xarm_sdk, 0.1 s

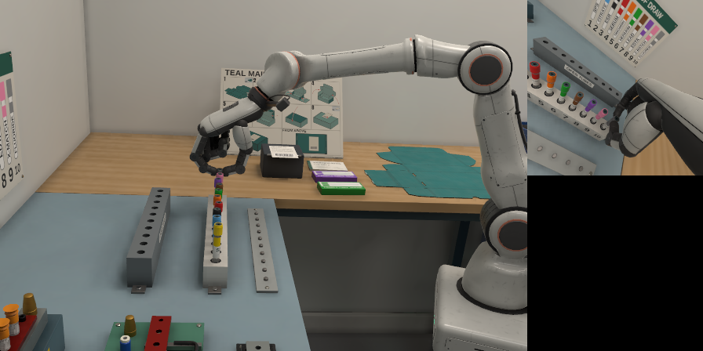R 718 113 101, 5 1 -100, 92 39 5, 1, tips 25 50 154, 26 82 156, 9 64 89, -14 60 80, -31 59 73. Camera 268 1184 514, 29 -90 -33, -95 -32 6
arm.set_servo_cartesian([717.8, 113.0, 101.2, 177.3, 0.5, 113.2])
arm.set_gripper_position(9)
arm.move_thumb(24.9, 50.0, 154.3)
arm.move_index(25.7, 81.7, 156.0)
arm.move_middle(9.1, 63.7, 89.1)
arm.move_ring(-14.1, 60.2, 79.9)
arm.move_little(-30.8, 59.0, 72.5)

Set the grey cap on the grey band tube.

arm.set_servo_cartesian([717.7, 113.0, 100.4, 177.3, 0.5, 113.2])
arm.set_gripper_position(2)
arm.move_thumb(24.9, 51.5, 154.3)
arm.move_index(25.7, 79.7, 155.5)
arm.move_middle(9.1, 63.8, 89.1)
arm.move_ring(-14.3, 60.6, 79.5)
arm.move_little(-30.3, 59.0, 72.5)
